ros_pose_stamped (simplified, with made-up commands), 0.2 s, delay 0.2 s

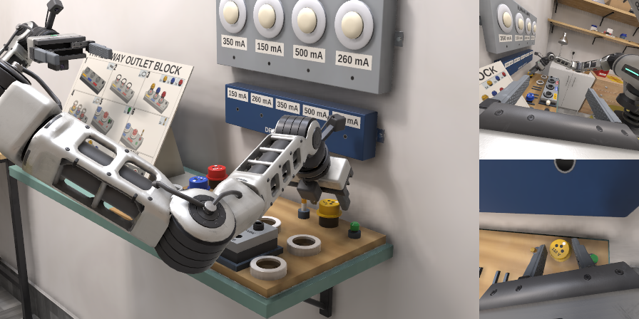R 617 -266 67, 63 24 -74, 36 -93 0, 49. L 386 207 293, 8 -99 -7, -100 -8 1, 110. Camera -225 -1053 506, 60 74 -30, 78 -63 0
right_pose: {position: {x: 0.6167, y: -0.2657, z: 0.0670}, orientation: {x: -0.916, y: -0.170, z: -0.357, w: 0.067}}
right_gripper: {position: 0.0489}
left_pose: {position: {x: 0.3858, y: 0.2065, z: 0.2926}, orientation: {x: 0.540, y: -0.493, z: 0.498, w: 0.466}}
left_gripper: {position: 0.1100}

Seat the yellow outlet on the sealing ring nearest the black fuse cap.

right_pose: {position: {x: 0.6167, y: -0.2657, z: 0.0597}, orientation: {x: -0.916, y: -0.166, z: -0.358, w: 0.065}}
left_pose: {position: {x: 0.3855, y: 0.2068, z: 0.2926}, orientation: {x: 0.541, y: -0.493, z: 0.498, w: 0.466}}
